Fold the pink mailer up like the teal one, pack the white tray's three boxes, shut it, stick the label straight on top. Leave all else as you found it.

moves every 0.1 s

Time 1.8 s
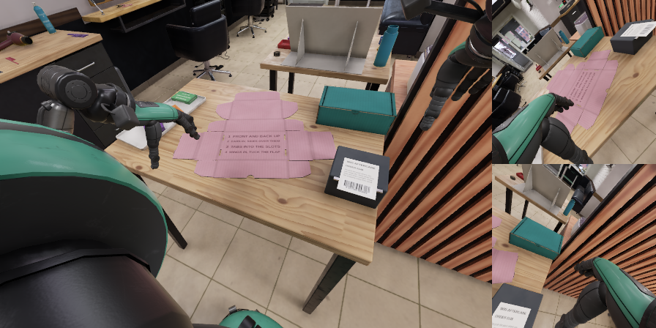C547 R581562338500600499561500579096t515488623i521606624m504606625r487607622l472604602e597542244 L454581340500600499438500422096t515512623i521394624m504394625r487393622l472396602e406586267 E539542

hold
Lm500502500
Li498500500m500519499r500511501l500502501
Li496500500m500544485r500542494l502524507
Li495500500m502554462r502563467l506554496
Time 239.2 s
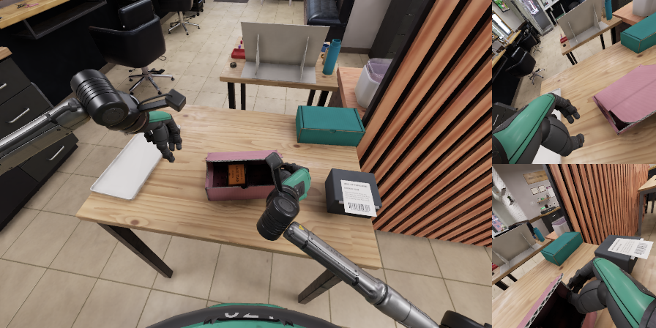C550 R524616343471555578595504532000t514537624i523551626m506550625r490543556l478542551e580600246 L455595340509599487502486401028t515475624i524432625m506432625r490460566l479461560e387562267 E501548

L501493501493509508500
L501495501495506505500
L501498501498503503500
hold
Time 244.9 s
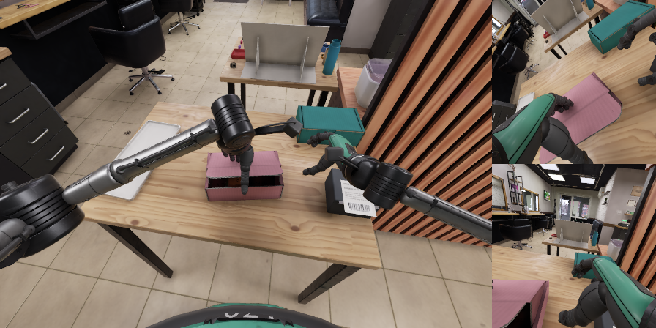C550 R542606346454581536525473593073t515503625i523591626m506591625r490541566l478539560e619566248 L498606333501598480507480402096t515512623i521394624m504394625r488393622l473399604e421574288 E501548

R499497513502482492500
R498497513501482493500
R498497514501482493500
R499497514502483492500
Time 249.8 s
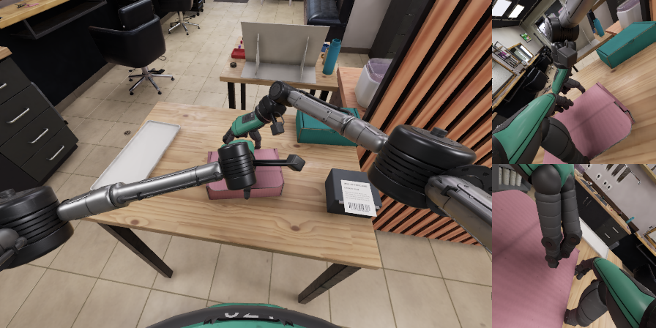C550 R497625370500600502400500504066t510508624i521590625m506588625r490540561l479540555e560559301 L499611338500599514504514401096t516524618i521394624m504393625r488393622l473399604e418576285 E501548

R499500497t506497500r500501501l500500501 L497508517509499500500t499483507i500506502m500502501r500508500l499503502
Ri503499500r500500502 L496508519509499501500t499478508i500507502m500503501r500508500
Rt508496501i504499500m500501500l500500502 L496507521508499501500e500498501
Rr500500502 L497507518506499501500m500501500e500497502
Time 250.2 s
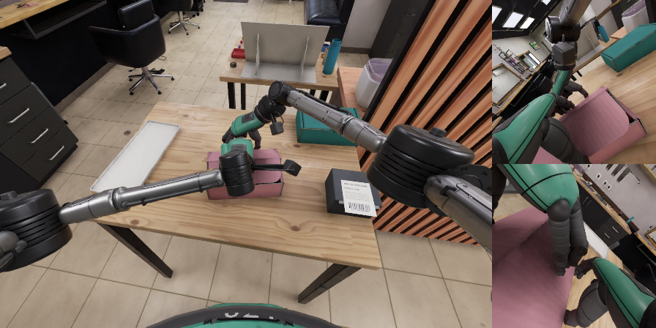C550 R497625370500600501400500504068t511507624i522589625m506589625r490541562l478540556e560559300 L498614344499597524505524403096t516515622i521401626m504397626r488401622l472402606e417577284 E501548

Ri502501500l501500501 L499505513
Rt503498500l501500501 L499503511
Rr500499501 L499501507
Rl500500501
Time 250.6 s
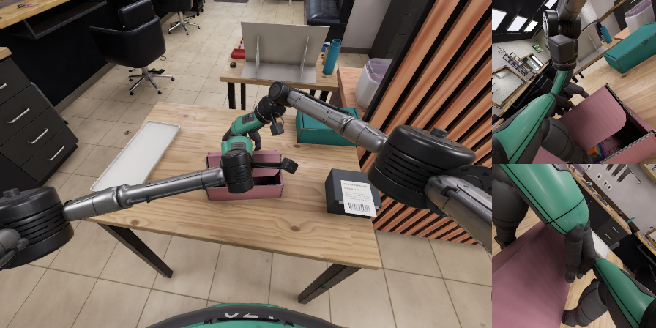C550 R497625370500600501400500504069t513506624i523589625m506590625r490541564l479540558e560559300 L498616349498596527505527404094t516509624i521402626m504397626r488402622l472402606e418576285 E501548

Lt500492502i500504500m500503500r500503500l501502501
Lm500504500
Lt500491502i500504500r500503500l500502501
Rr500500501 Lt500491502i500503500m500503500r500502500l500502501
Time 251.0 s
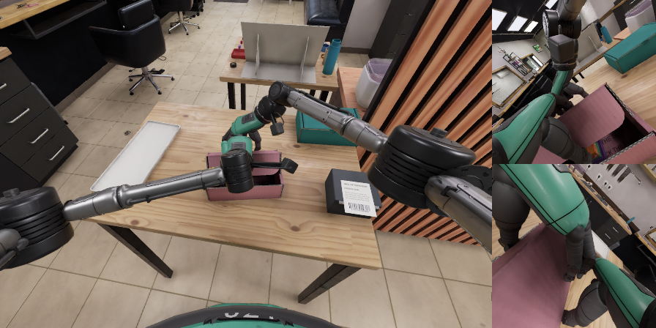C550 R497625370500600501400500503069t513505624i523589625m506590625r490540564l479540558e560559300 L498616349498596527505527404086t516504625i521406626m504400626r488405622l472404607e418576285 E501548

Lt500491502i500503500m500503500r500502500
Lt500491501i500503500
L500500500t500492501i500504500m500502500
L500496493504500500500i500505500r500501500l500501500
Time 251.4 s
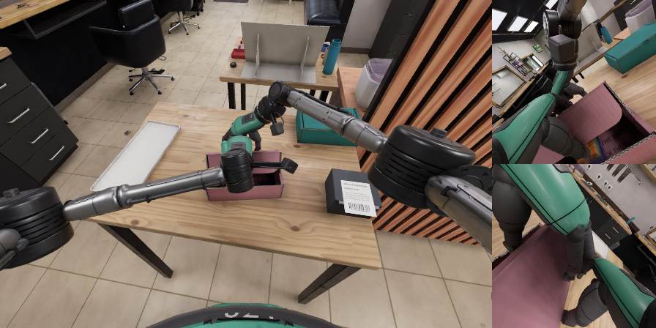C550 R497625370500600501400500503070t514505624i523589625m506590625r490540565l479540558e560559300 L498616349498596527505527404076t516497626i521408626m504403626r488406622l472405607e418576285 E501548

L501491482508500500500t500494500i500506500m500502500r500502500
L501486477t500494500i500506500m500502500l500501500
Rt500498500m500501500r500500501l500500501 L501484479500500500500t500498500i500503500r500502500l500501501
L501485486495500500500t500503499r500502500l500502501
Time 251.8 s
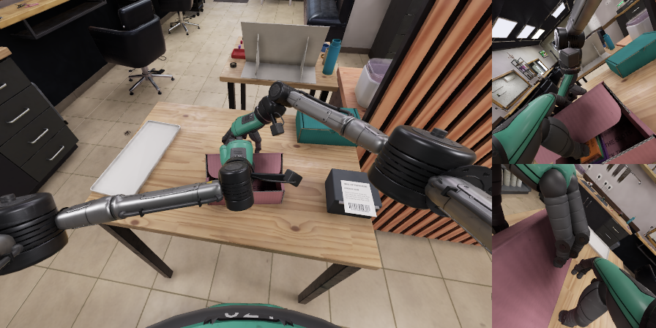C550 R497625370500600501400500503071t515504624i524590625m506590625r490540565l479540559e560559300 L498611341498594533505533406071t515494626i521410626m504405626r488408622l472407608e416577283 E501548

Rt500499500 L501488492491500500500t500505499i500501500
L501490495489500499500t500504499i500500499m500499500
L500491496489500499500r500502500e502494506
L500492494495500500500t501501500e500495504
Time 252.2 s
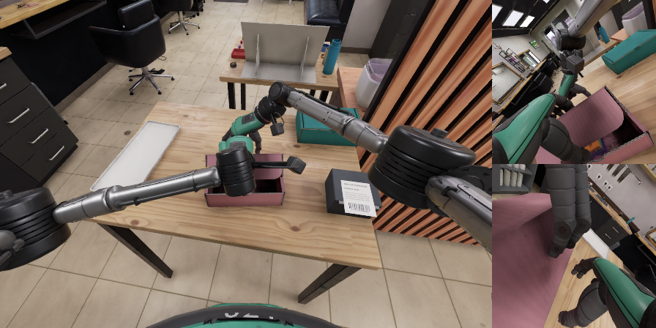C550 R497625370500600501400500503073t515503624i524590625m506591625r490540566l479540559e560559300 L498607338499598520505520402079t515501625i521408625m504405626r488410622l472409608e417576284 E501548

L500494492504500501500i500500501r499500500e498499500
L501495491510500501500t500499500i500501501l500501501e497502497
L501496491511500500500t500501500i500495501m500498500r500492500l500494498e497502497
L500487493508500500500i500496500
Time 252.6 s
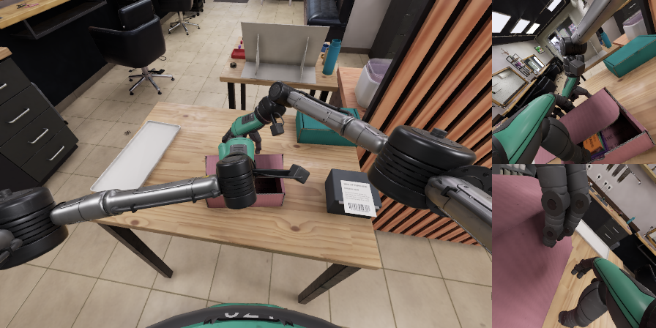C550 R497625370500600501400500503073t515503624i524590625m506591625r490540566l479540559e560559300 L499604335499596529505529405080t515501625i521407626m504404626r487408622l472408608e416576284 E501548

L499475496t500502499i500499499m500501499r501500500l500498499
L500473499498500500500t500498499i500502499m500504499r500504500
L501481501492500500500t500497500i500503500m500504500
L501487503490500500500t500495501i500503501
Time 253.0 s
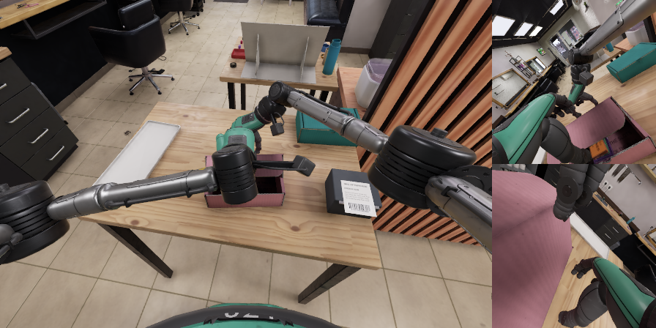C550 R497625370500600501400500503073t515503624i524590625m506591625r490540566l479540559e560559300 L498595334499596528505528404079t515500624i521407625m504407625r488407622l473409608e417574286 E501548

L501488505489500499500t500499500i500501500l499500500
L500490508491500499500r500503500
L499491513493500500500t500489500i500505500m500503500r500505500l500501500
L499495514495500500500t499498500i500502500r500502500l500501500
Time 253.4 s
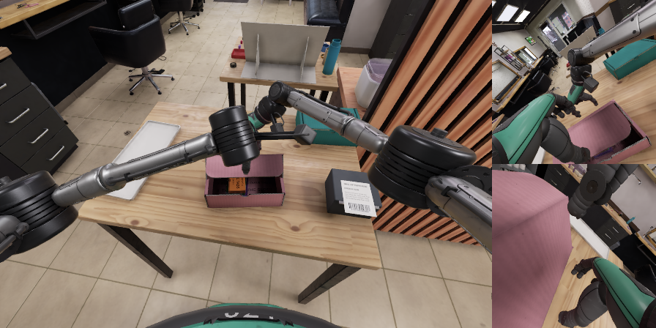C550 R497625370500600501400500503073t515503624i524590625m506591625r490540566l479540559e560559300 L499591337499599515505515401073t516496625i521410625m504408625r488410622l473412609e420572289 E501548

L500500511496500500500t499496500i500504500m500505500r500503500
L500502506497500500500t500493500i500504500m500503500
Lt500502500i500499500m500501500r500501500l499495499
Lt500498500i500502500m500502500l499496499
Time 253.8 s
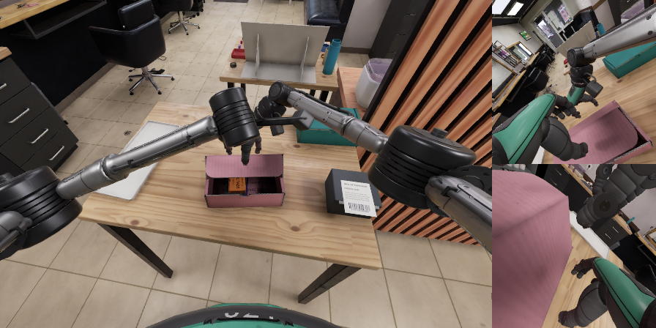C550 R497625370500600501400500503073t515503624i524590625m506591625r490540566l479540559e560559300 L498591340500600510505510401062t515490625i521414626m504413625r488413622l473414610e421571290 E501548

Lt500503500i500500499m500501500l499498499
Li500501500l499498499
Ll499497499
Lt500502499i500502500m500501500r500501500l500496499
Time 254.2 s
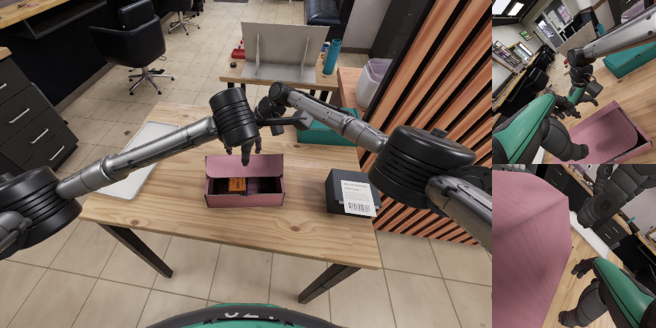C550 R497625370500600501400500503073t515503624i524590625m506591625r490540566l479540559e560559300 L498591340500599510505510401064t515493625i521414625m504414625r488413622l473414610e421571290 E501548

R501499494 L500501500496501500500t500498500i500503500m500503500r500503500l500500499
R502499485500501500500e526501497 L500503499491501500500t500497500
R503500484500502500500e526501496 L500504498487501499500t500494500i500503500e504497504
R502500490 L501504498486501499500t500501500i500501500
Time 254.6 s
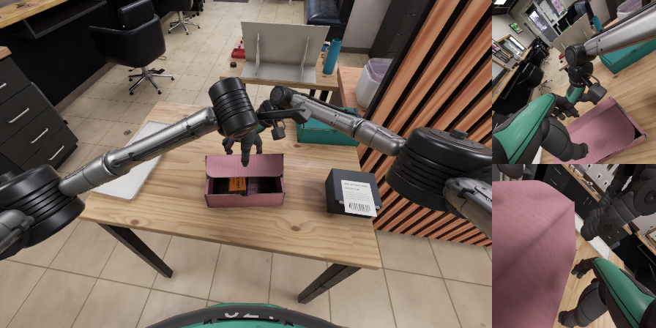C550 R498625365500600501400500505073t515503624i524590625m506591625r490540566l479540559e568559299 L498592339500600499504499400059t515490625i521417625m504416625r488415622l473414609e422571290 E501548

L500503499487501499500t500500499i500499500
L499504498487501500500t500499500i500501500m500501500r500501500l500501500
L499507498491500500500t500498500r500504500l500503500
L500511499497500500500t500490500i500507500m500504500
